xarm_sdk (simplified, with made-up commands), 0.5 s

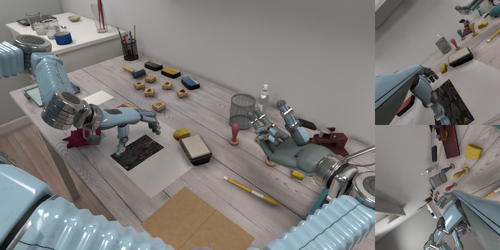R 566 -371 963, 7 72 69, 52 56 -64, 108, tips 16 23 126, 26 155 127, 7 155 127, -9 63 72, -20 61 63. L 463 -40 791, 0 1 -100, -99 16 0, 108, tips 16 -20 124, 25 -161 124, 6 -161 124, -11 -162 119, -28 -160 99. Camera 99 -498 1268, 64 48 -60, 58 -81 -3
right.set_servo_cartesian([565.7, -371.2, 962.9, -43.2, -19.4, -25.1])
right.set_gripper_position(850)
right.move_thumb(16.4, 22.6, 126.4)
right.move_index(26.1, 154.8, 126.9)
right.move_middle(6.7, 155.2, 127.2)
right.move_ring(-9.5, 63.3, 71.7)
right.move_little(-20.5, 60.7, 62.5)
left.set_servo_cartesian([463.1, -39.5, 791.2, 179.9, 0.3, -98.9])
left.set_gripper_position(850)
left.move_thumb(15.9, -19.6, 124.2)
left.move_index(25.2, -160.9, 123.8)
left.move_middle(6.4, -161.1, 123.8)
left.move_ring(-11.3, -162.0, 119.0)
left.move_little(-28.0, -160.3, 98.7)

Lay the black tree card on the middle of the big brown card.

right.set_servo_cartesian([566.0, -371.2, 963.1, -43.1, -19.5, -25.1])
right.move_thumb(16.6, 23.2, 126.4)
right.move_index(25.9, 153.9, 127.0)
right.move_middle(6.7, 155.7, 127.1)
right.move_ring(-9.6, 63.2, 71.6)
right.move_little(-19.6, 60.9, 62.7)
left.set_servo_cartesian([460.3, -36.1, 773.7, 179.9, 0.3, -99.0])
left.move_thumb(15.9, -13.5, 121.3)
left.move_index(25.1, -164.1, 121.9)
left.move_middle(6.4, -164.3, 121.7)
left.move_ring(-11.3, -165.1, 117.0)
left.move_little(-28.0, -163.0, 96.0)
